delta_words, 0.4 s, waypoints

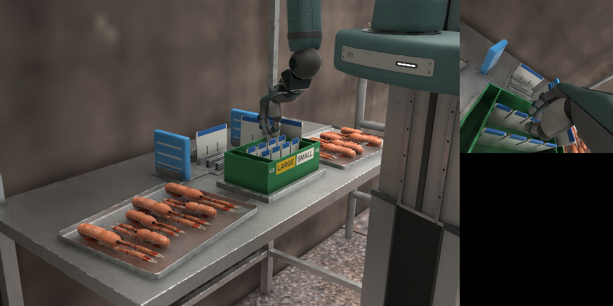R 111 374 1302, -2 100 6, -47 -6 88, 14, tips 15 32 124, 24 61 125, 7 61 125. Base. Camera 522, 0 32 95, 100 0 0

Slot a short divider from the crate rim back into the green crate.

R away 1 tipaway 0 open 1t500500500i500501500m500500500 B603489375
